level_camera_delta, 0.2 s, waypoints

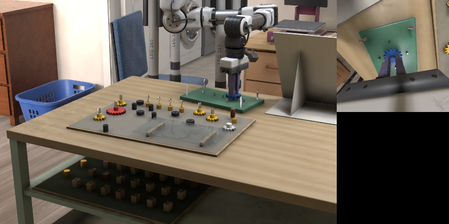R 219 554 1840, 0 100 0, -62 0 -79, 14. Base. Camera 604, 0 32 95, 100 1 0

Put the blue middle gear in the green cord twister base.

R500511500500500500486 B500501500
